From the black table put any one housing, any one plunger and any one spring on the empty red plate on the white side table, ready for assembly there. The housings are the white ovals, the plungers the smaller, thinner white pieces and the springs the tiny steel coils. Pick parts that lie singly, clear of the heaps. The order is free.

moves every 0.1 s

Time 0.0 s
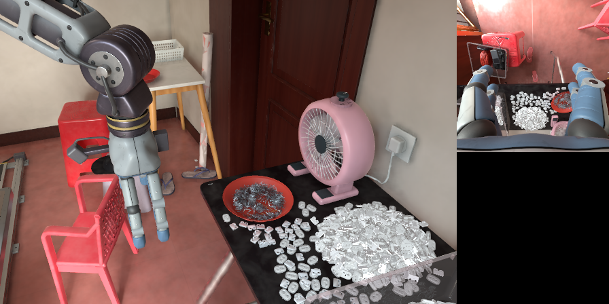C533 R466600366500600500463500593126t518426647i518574647m482574647r482426647e379503382

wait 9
R502501500
R514509502500502499500t500504500i500496500m500496500r500504500
R529518505500505497500t500507500i500493500m500493500r500507500
R543528507499508495500t500510500i500490500m500490500r500510500
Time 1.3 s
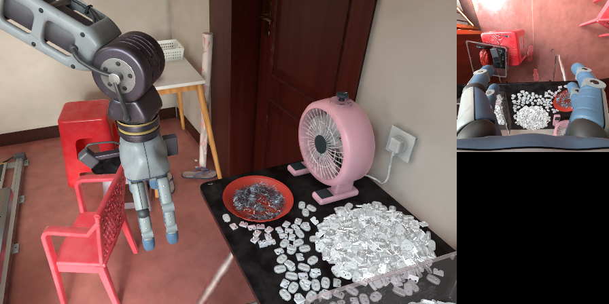C533 R472604367502600500466501594124t518430647i518570647m482570647r482430647e384504382

R551531508499511493500t500510500i500490500m500490500r500510500
R556535509499513492500t500509500i500490500m500490500r500510500
R557536509500514491500t500507500i500489500m500489500r500511500
R558537510500514490500t500505500i500489500m500489500r500511500
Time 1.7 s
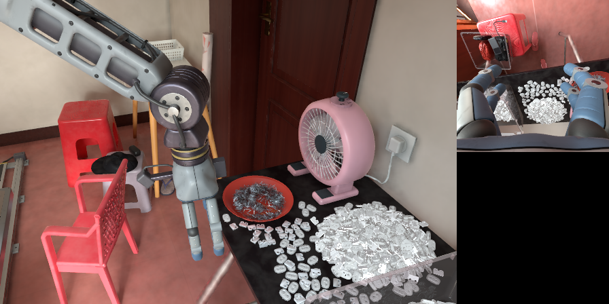C533 R494617371511599498483504598100t518442647i518557647m482557647r482443647e402513382

R558536510501515489500t500505500i500489500m500489500r500511500
R558536509501515489500t500506500i500489499m500489499r500511499
R558536509502514489500t500507500i500489494m500489494r500511494
R556535509502513490500t500508500i500489490m500489490r500511490
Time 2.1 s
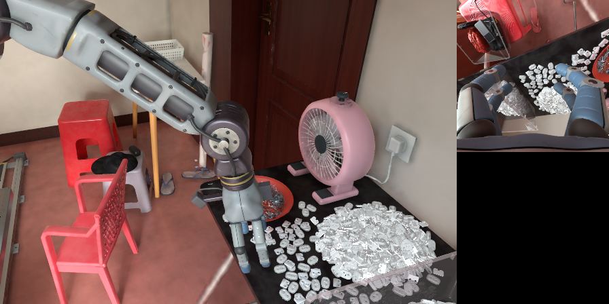C533 R518632375524597496504504600079t518449647i518543646m482543646r482457646e420525383

R552533508502511491500t500509498i500489486m500489486r500511486
R546529507501508493500t500509494i500490488m500490488r500510488
R537523506501506495500t500509491i500490493m500490493r500510493
R522513504t500509488i500491497m500491497r500509497
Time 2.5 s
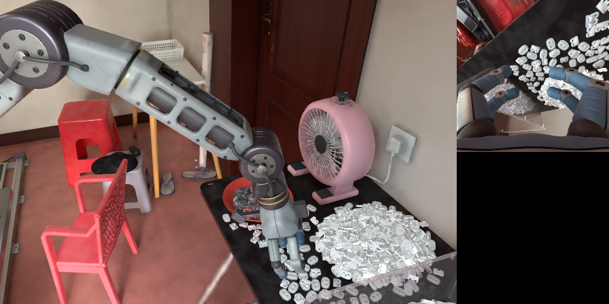C533 R535643378532595494516501599056t518459643i518531632m482531632r482469632e433539384

R509505501500501498500t500509489i500497500m500497500r500503500
Rt500510493i500496500m500496500r500504500
Rt500508496
Rt500507499
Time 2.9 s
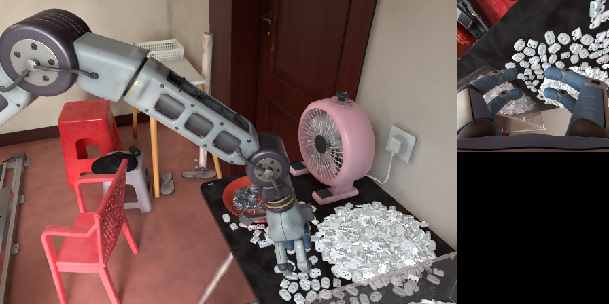C533 R539645378534594494518500598036t518472631i518524631m482524631r482476631e435541385

Rt500496503
R499501499500501500500t500504500i500499500m500499500r500501500
R496507494499507498500t500502499i500497499m500497499r500503499
R492514489499515497500t500512494i500487494m500487494r500513494
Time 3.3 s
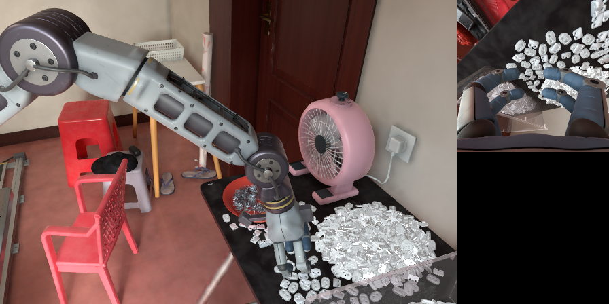C533 R538646377534594492521500598032t518475631i518523631m482523631r482477631e435541385

R491520488498520495500t500502499i500498500m500498500r500502500
R492523490498521494500t500502499i500497499m500497499r500503499
R495524495498517494500t500499502i500505503m500505503r500495503
R498523498499511496500
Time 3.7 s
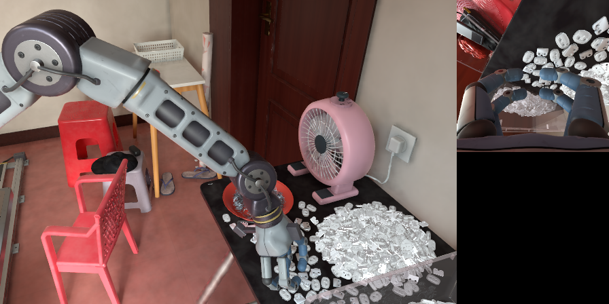C533 R535655373537591481546500589023t518479629i518518629m482518629r482482629e436542386

R500515500499506498500
R500506500
hold
hold
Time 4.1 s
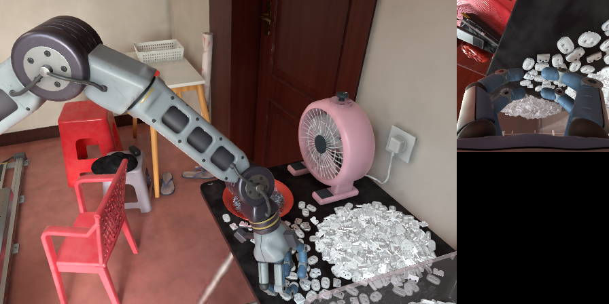C533 R535659373538590478551500586025t518480630i518520630m482520630r482480630e437544387

R500507500500501500500
R499514499500502500500
R499517500
R499513500
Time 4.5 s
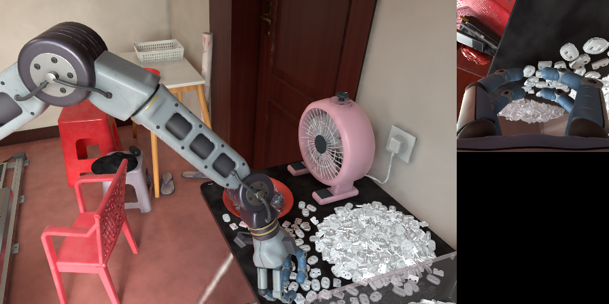C533 R535664373538590477552500585025t518480630i518521630m482521630r482479630e439547387

R500509500
hold
hold
hold
R493502499
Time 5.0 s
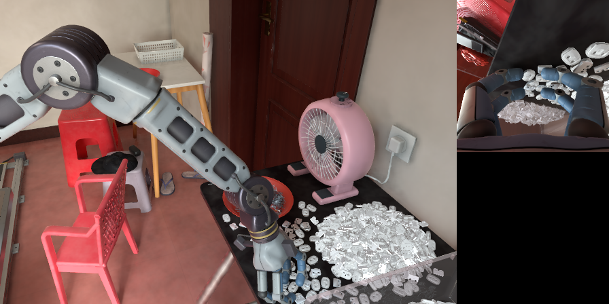C533 R535665373537590477552500585025t518480630i518520630m482521630r482479630e439548387

R487502497
R482502496i500501502
R481502496
R482502496i500502503
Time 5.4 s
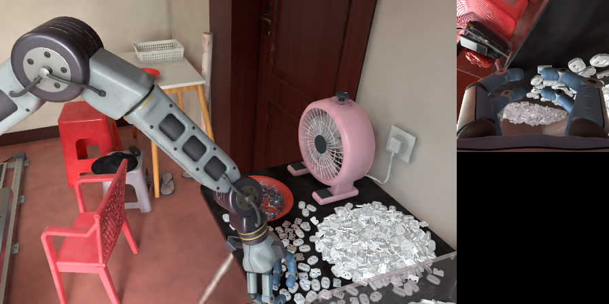C533 R530665372538590477552500585024t518480630i518520629m482521630r482479630e437544386

R484502496
R490502498
R496501499
R500495501
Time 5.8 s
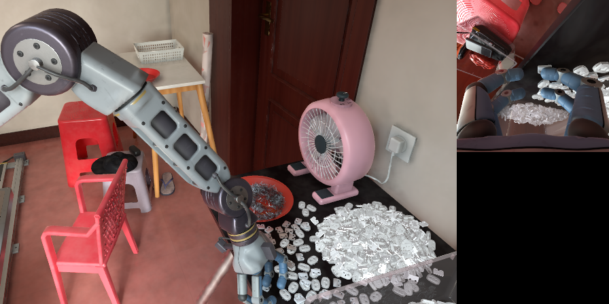C533 R525665371538590477552499585024t518480630i518520630m482521630r482479630e435541386

R502488503i500503503
R506486509i500501501
R508490512i500499499
R506495510
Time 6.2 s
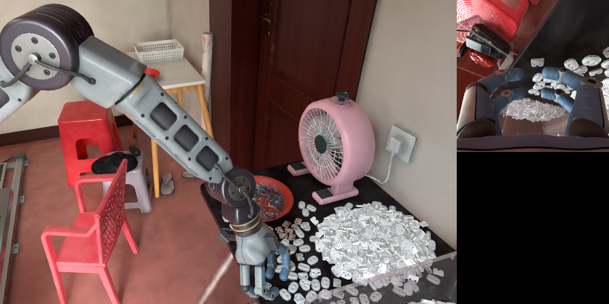C533 R527661374537590477552500585026t518480630i518522632m482521630r482479630e434540388

hold
hold
hold
R503503500501490503500
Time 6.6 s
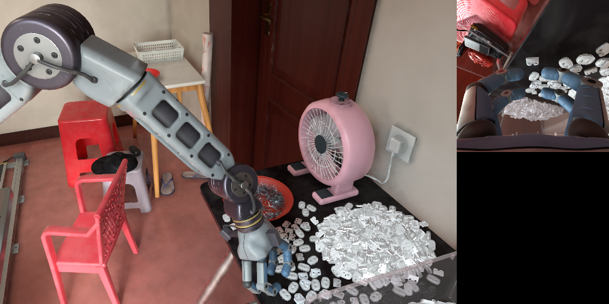C533 R527661375537590477552500586025t518480630i518521631m482521630r482479630e434540388

R505507501503481507500
R505510500503478507500
R503512501503481506500
R502512500502488503500
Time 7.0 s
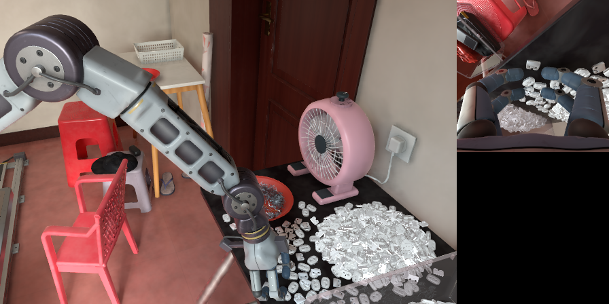C533 R529664375534594490528500596025t518480630i518521631m482521630r482479630e436543384

R501512501
R500507500
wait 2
R500501500t500503500i500497500m500497500r500503500
Rt500504500i500495500m500495500r500505500
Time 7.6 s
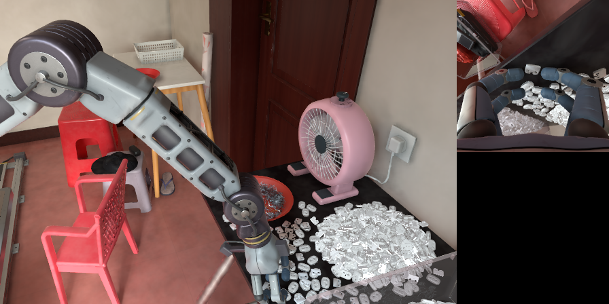C533 R529667376533594492524499597024t518480630i518520630m482520630r482480630e438545384

R500500500
Rt500503501i500496501m500495500r500505500
Rt500498501i500500501m500499500r500501500
Rt500500499i500497498m500497498r500503498
